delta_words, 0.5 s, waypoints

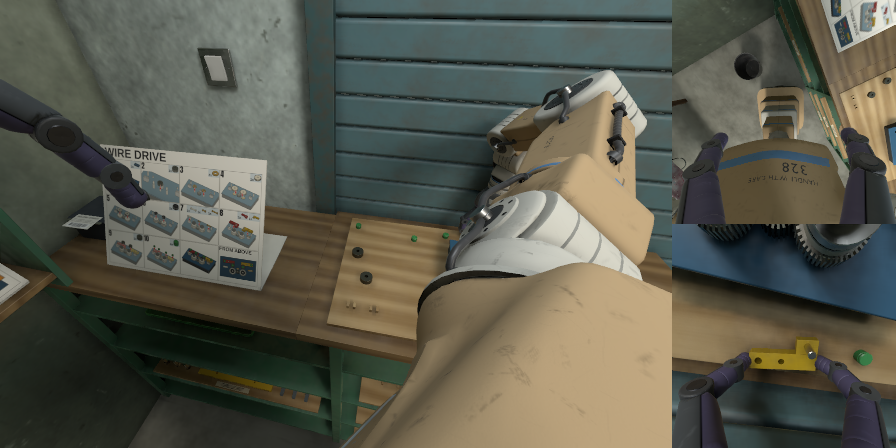R 402 517 567, 0 100 0, -100 0 10, 70, tips 0 -45 146, 0 42 146. L -189 106 101, 0 100 0, 58 0 81, 126, tips 0 75 146, 0 -74 147. Base. Head -54 40. Camera 543, 0 65 76, 100 0 0

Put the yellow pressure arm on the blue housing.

R left 1 up 25 near 1 ccw 1 close 15t500518498i500473495 L right 0 B500500500 E500500
